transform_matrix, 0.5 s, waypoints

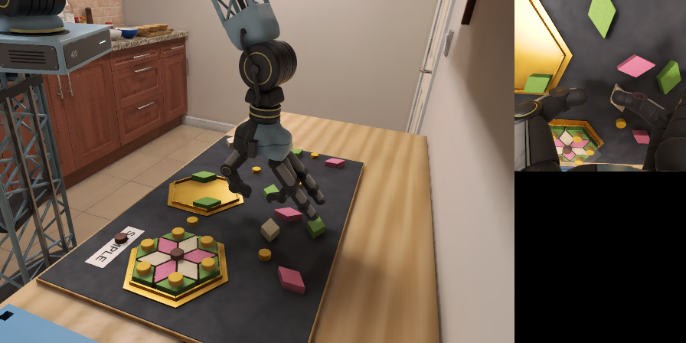R 648 -359 67, -1 0 -100, 93 -37 -1, 34, tips 0 -30 158, 30 125 157, 0 27 160, -30 122 159. Camera 610 -1038 478, 4 89 -46, 100 -2 5
matrix: 0.367 0.930 -0.007 0.648 0.930 -0.367 0.005 -0.359 0.002 -0.008 -1.000 0.067; gripper: 0.034; thumb: 0.000 -0.030 0.158; index: 0.030 0.125 0.157; middle: 0.000 0.027 0.160; ring: -0.030 0.122 0.159

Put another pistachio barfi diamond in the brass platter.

matrix: -0.156 0.988 -0.002 0.763 0.988 0.156 0.003 -0.393 0.003 -0.001 -1.000 0.057; gripper: 0.033; index: 0.030 0.124 0.157; ring: -0.030 0.125 0.157
